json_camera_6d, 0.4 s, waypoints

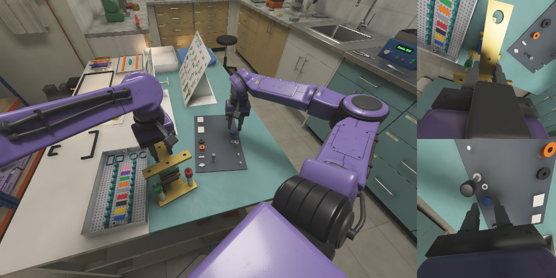R 116 -60 735, 0 66 75, -100 -1 1, 34. L -140 41 500, 0 66 75, 86 -39 34, 34. Base. Head -40 49. Camera 600, 0 -66 -75
{"right": {"position": [0.116, -0.060, 0.735], "rotation": [-0.015, 0.748, -0.663, -1.000, -0.011, 0.011], "gripper": 0.034}, "left": {"position": [-0.140, 0.041, 0.500], "rotation": [-0.515, -0.645, 0.565, 0.857, -0.388, 0.338], "gripper": 0.034}, "base": [0.000, 0.000, 0.000], "head": [-0.698, 0.850]}

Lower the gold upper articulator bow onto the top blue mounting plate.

{"right": {"position": [0.116, -0.060, 0.735], "rotation": [-0.015, 0.749, -0.663, -1.000, -0.011, 0.010], "gripper": 0.034}, "left": {"position": [-0.138, 0.053, 0.508], "rotation": [-0.507, -0.647, 0.569, 0.862, -0.381, 0.334], "gripper": 0.026}, "base": [0.000, 0.000, 0.000], "head": [-0.696, 0.850]}
